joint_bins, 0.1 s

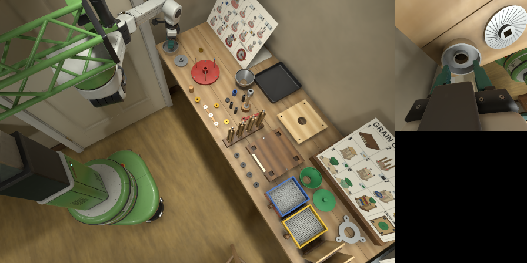R joints -74 69 92 49 -67 -84 41, 721 434 58, -19 8 -98, -35 -94 0, 52. Torso joints 511. Base. Camera 398 -536 1203, 15 34 -93, 86 -50 -4

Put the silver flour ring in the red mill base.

130 126 128 124 129 131 130 142 128 128 128 128
